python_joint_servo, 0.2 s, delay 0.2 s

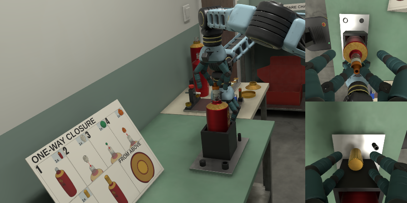R joints 100 26 -112 90 -79 70 67, 498 -84 104, 1 5 -100, -99 12 0, 47, tips 19 -32 131, 19 32 131, -19 32 131, -19 -31 132. L joints 122 13 -110 77 -59 85 51, 503 26 286, 4 -1 -100, 99 -12 4, 71, tips 19 44 131, 19 -43 131, -19 -12 131, -19 14 132. Torso joints 668. Base. Camera 276 1145 673, 35 -87 -35, -94 -33 -14
right.servo_j([1.753, 0.457, -1.961, 1.568, -1.381, 1.220, 1.169])
right.gripper.move(0.047)
right.move_thumb(0.019, -0.032, 0.131)
right.move_index(0.019, 0.032, 0.131)
right.move_middle(-0.019, 0.032, 0.131)
right.move_ring(-0.019, -0.031, 0.132)
left.servo_j([2.128, 0.223, -1.926, 1.343, -1.027, 1.479, 0.884])
left.gripper.move(0.071)
left.move_thumb(0.019, 0.044, 0.131)
left.move_index(0.019, -0.043, 0.131)
left.move_middle(-0.019, -0.012, 0.131)
left.move_ring(-0.019, 0.014, 0.132)
torso.move(0.668)
base.move(0.000, 0.000, 0.000)

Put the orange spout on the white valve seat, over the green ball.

right.gripper.move(0.048)
right.move_middle(-0.019, 0.033, 0.131)
right.move_ring(-0.019, -0.032, 0.132)
left.servo_j([2.126, 0.224, -1.926, 1.345, -1.028, 1.476, 0.884])
left.gripper.move(0.060)
left.move_thumb(0.019, 0.036, 0.131)
left.move_index(0.019, -0.035, 0.131)
left.move_middle(-0.019, -0.016, 0.131)
left.move_ring(-0.019, 0.019, 0.132)
